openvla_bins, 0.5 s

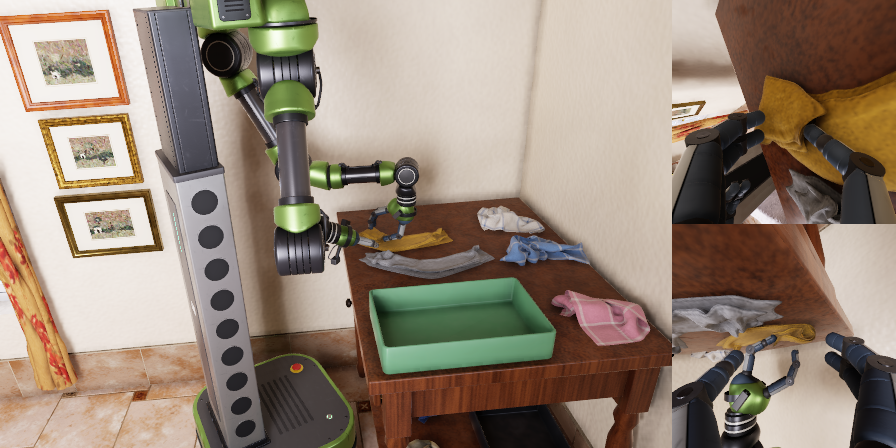R 70 53 1533, 44 17 88, -87 -17 46, 90, tips 0 -54 145, 12 53 147, -12 53 147. L 143 23 1640, -53 57 63, 70 71 -6, 42, tips 0 31 145, 12 -29 147, -12 -29 146. Base. Camera 1542, -5 -90 -43

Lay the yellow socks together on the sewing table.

128 128 128 128 128 128 182 128 128 128 128 128 128 128 128 128 117 125 134 124 130 124 92 128 129 128 128 127 128 128 126 128 128 128 128
